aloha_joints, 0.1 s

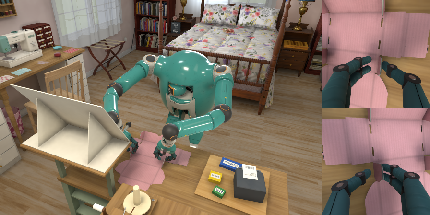R joints 95 39 -56 56 93 -98 -54, 584 -115 47, -28 22 -94, 2 97 22, 20, tips 0 -19 145, 12 18 146, -12 17 147. L joints 97 36 -59 59 95 -95 -43, 574 70 49, -26 -22 -94, -10 97 -20, 20, tips 0 19 145, 12 -18 146, -12 -18 147. Torso joints 403. Base. Camera 1393 394 884, -79 -33 -52, -39 92 1
[1.695, 0.628, -1.035, 1.027, 1.661, -1.661, -0.747, 0.16, 0.000, 0.019, 0.145, 0.012, -0.018, 0.146, -0.012, -0.018, 0.147, 1.661, 0.672, -0.975, 0.975, 1.630, -1.718, -0.940, 0.16, 0.000, -0.019, 0.145, 0.012, 0.018, 0.146, -0.012, 0.017, 0.147, 0.403, 0.000, 0.000, 0.000]

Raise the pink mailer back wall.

[1.694, 0.624, -1.035, 1.025, 1.660, -1.659, -0.746, 0.16, 0.000, 0.020, 0.145, 0.012, -0.018, 0.147, -0.012, -0.018, 0.147, 1.661, 0.671, -0.975, 0.972, 1.630, -1.719, -0.941, 0.16, 0.000, -0.020, 0.145, 0.012, 0.018, 0.146, -0.012, 0.018, 0.147, 0.403, 0.000, 0.000, -0.001]
